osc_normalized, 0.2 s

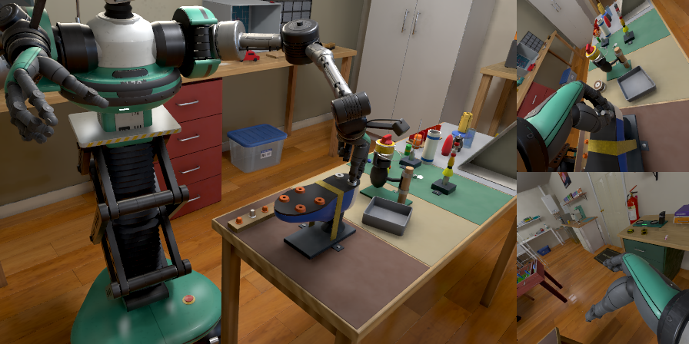R 528 -188 408, 63 56 -54, 70 -72 6, 96, tips 15 -12 123, 21 106 124, 4 106 125, -13 107 122, -28 104 102. L 530 403 170, 0 0 -100, 55 -83 0, 9, tips 15 -34 125, 23 -57 126, 6 -60 125, -10 -40 66, -22 -39 59. Base. Camera 1136 -254 614, -75 47 -46, 51 86 5

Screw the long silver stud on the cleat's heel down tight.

[0.000, 0.000, 0.000, 0.000, 0.000, 0.000, -1.00, 0.000, 0.000, 0.000, 0.000, 0.000, 0.000, 0.000, 0.000, 0.000, 0.000, 0.000, 0.000, 0.000, 0.000, 0.000, -0.001, 0.000, -0.001, 0.002, 0.001, -0.620, 1.00, 0.009, -0.059, -0.025, -0.006, 0.031, -0.016, 0.001, 0.040, -0.017, 0.000, 0.000, -0.018, 0.005, 0.000, -0.011, 0.000, 0.000, 0.000]
